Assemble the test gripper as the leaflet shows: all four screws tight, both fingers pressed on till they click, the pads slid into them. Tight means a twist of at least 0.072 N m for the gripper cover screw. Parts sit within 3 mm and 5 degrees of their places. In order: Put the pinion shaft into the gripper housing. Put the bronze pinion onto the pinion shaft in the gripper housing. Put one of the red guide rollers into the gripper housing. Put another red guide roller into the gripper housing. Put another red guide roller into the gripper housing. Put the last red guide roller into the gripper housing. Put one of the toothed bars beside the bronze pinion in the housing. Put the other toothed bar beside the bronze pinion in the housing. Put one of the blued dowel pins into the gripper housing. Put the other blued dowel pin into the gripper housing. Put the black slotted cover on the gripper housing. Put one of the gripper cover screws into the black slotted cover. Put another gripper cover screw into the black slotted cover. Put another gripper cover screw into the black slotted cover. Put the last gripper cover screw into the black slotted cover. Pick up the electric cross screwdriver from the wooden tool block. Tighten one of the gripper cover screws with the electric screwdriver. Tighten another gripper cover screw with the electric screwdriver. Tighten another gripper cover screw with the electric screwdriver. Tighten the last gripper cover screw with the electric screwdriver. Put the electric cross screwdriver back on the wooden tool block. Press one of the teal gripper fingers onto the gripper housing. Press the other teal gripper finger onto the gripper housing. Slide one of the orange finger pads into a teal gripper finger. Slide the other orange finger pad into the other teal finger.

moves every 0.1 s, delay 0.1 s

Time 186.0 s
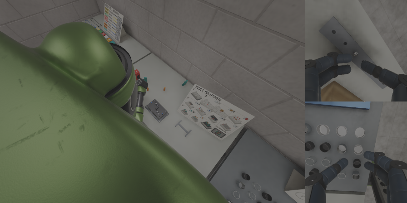C565 R655677138500600500437500422030t500476646i512523646m488523646e578646174 L454713361484599501401484506015t500517629i512485631m488485631e473654274

hold
hold
L499501500502500500500
L499501500505500499500
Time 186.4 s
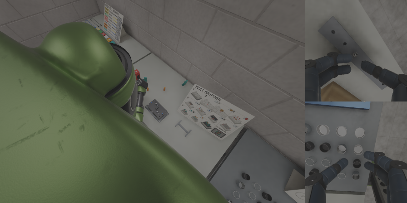C565 R655677138500600500437500422030t500476646i512523646m488523646e578646174 L454713362484599502401484506015t500517629i512485631m488485631e473654274

L499501499506500499500
L499501498507501499500
L499501498507500500500
L499501499507500500500
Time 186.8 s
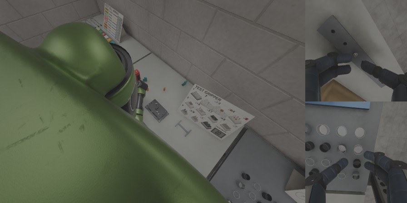C565 R655677138500600500437500422030t500476646i512523646m488523646e578646174 L454713361485598510401484505015t500517629i512485631m488485631e472654270

L499502499506500499500
L499503500506501499500
L499507499505500499500
L499511499
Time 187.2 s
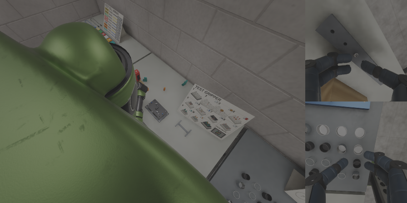C565 R655677138500600500437500422030t500476646i512523646m488523646e578646174 L454715361485597517401485504015t500517629i512485631m488485631e472653266

L499510499501500500500
hold
hold
hold
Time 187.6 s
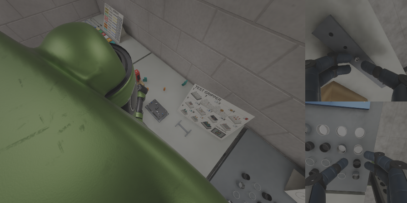C565 R655677138500600500437500422030t500476646i512523646m488523646e578646174 L454717361485597518401484504015t500517629i512485631m488485631e472653266

Lt500495500i500505500m500505500
hold
Lt500495500i500505500m500505500
Lt500495500i500505500m500505500
Lt500495500i500505500m500505500
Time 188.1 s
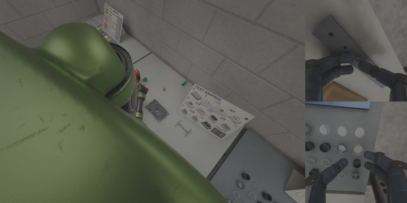C565 R655677138500600500437500422030t500476646i512523646m488523646e578646174 L454717361485597518401484504004t500511629i512490631m488490631e472653266

Lt500495500i500505500m500505500
Lt500499499i500501499m500501499
Lt500497498i500503498m500501499
Lt500497497m500501498
